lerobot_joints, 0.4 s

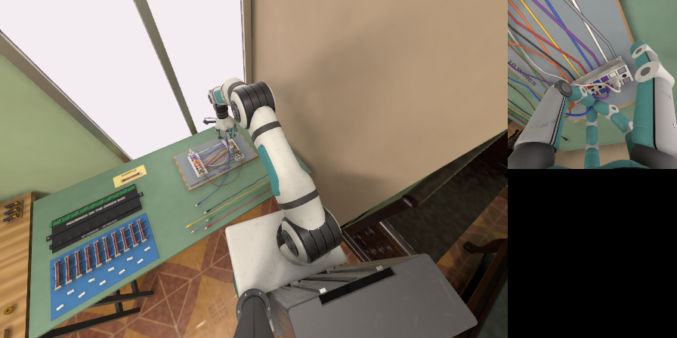R joints -10 57 68 -2 63 83, 690 105 74, -13 -5 -99, 31 -95 1, 2, tips 0 -9 133, 89 -29 145, 5 7 134, -6 7 133, -90 -30 145. Torso joints 701. Base. Camera 9 167 832, 50 -16 -85, -29 -96 0
{"j1.pos": -9.9, "j2.pos": 57.4, "j3.pos": 67.7, "j4.pos": -1.6, "j5.pos": 62.9, "j6.pos": 82.8, "grip.pos": 1, "thumb_x.pos": 0.0, "thumb_y.pos": -9.0, "thumb_z.pos": 133.5, "index_x.pos": 88.7, "index_y.pos": -29.0, "index_z.pos": 145.2, "middle_x.pos": 5.4, "middle_y.pos": 6.9, "middle_z.pos": 133.7, "ring_x.pos": -6.3, "ring_y.pos": 6.9, "ring_z.pos": 133.4, "little_x.pos": -90.2, "little_y.pos": -29.6, "little_z.pos": 145.1, "t1.pos": 700.7, "forward.pos": 0.0, "left.pos": 0.0, "turn_left.pos": 0.0}

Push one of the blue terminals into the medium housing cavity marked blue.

{"j1.pos": -9.8, "j2.pos": 58.5, "j3.pos": 66.1, "j4.pos": -1.5, "j5.pos": 63.3, "j6.pos": 82.7, "grip.pos": 0, "thumb_x.pos": 0.0, "thumb_y.pos": -1.2, "thumb_z.pos": 127.3, "index_x.pos": 89.5, "index_y.pos": -29.0, "index_z.pos": 144.4, "middle_x.pos": 0.4, "middle_y.pos": 0.8, "middle_z.pos": 127.5, "ring_x.pos": -0.4, "ring_y.pos": 0.8, "ring_z.pos": 128.1, "little_x.pos": -90.7, "little_y.pos": -29.6, "little_z.pos": 144.9, "t1.pos": 700.6, "forward.pos": -0.1, "left.pos": 0.0, "turn_left.pos": 0.0}
